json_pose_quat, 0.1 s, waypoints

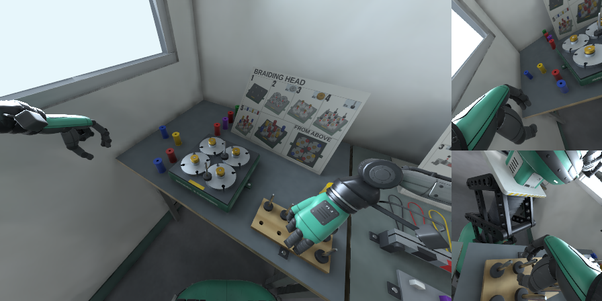R 264 -185 50, -1 0 -100, -45 89 0, 32, tips 15 23 125, 23 71 126, 7 71 126, -10 41 66, -22 40 59. L 467 388 157, 0 0 -100, -96 26 0, 38, tips 15 -20 124, 24 -73 125, 6 -73 126, -10 -40 66, -21 -39 60. Base. Head 1 36. Camera 156 2 468, 71 1 -71, 2 -100 0
{"right": {"position": [0.264, -0.185, 0.050], "rotation": [0.004, 0.231, -0.973, 0.000], "gripper": 0.032, "thumb": [0.015, 0.023, 0.125], "index": [0.023, 0.071, 0.126], "middle": [0.007, 0.071, 0.126], "ring": [-0.010, 0.041, 0.066], "little": [-0.022, 0.040, 0.059]}, "left": {"position": [0.467, 0.388, 0.157], "rotation": [0.003, 0.606, -0.795, 0.000], "gripper": 0.038, "thumb": [0.015, -0.020, 0.124], "index": [0.024, -0.073, 0.125], "middle": [0.006, -0.073, 0.126], "ring": [-0.010, -0.040, 0.066], "little": [-0.021, -0.039, 0.060]}, "base": [0.000, 0.000, 0.000], "head": [0.017, 0.628]}

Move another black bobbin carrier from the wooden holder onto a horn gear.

{"right": {"position": [0.263, -0.185, 0.034], "rotation": [0.002, 0.226, -0.974, 0.000], "index": [0.024, 0.071, 0.126], "middle": [0.006, 0.071, 0.125]}, "left": {"position": [0.467, 0.388, 0.156], "rotation": [0.002, 0.610, -0.793, -0.001], "gripper": 0.039}, "head": [0.020, 0.629]}
